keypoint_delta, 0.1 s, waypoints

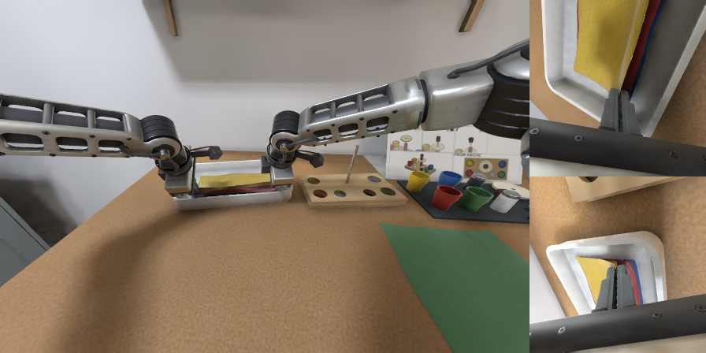R 29 284 436, -7 87 50, 11 50 -86, 2. L -199 286 405, -6 87 49, 12 50 -86, 2. Base. Head -7 31. Camera 325, 0 52 85, 100 0 0

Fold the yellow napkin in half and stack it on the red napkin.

R500499502498494511502509483 L500499501501509485498493512 B500500500 E503501
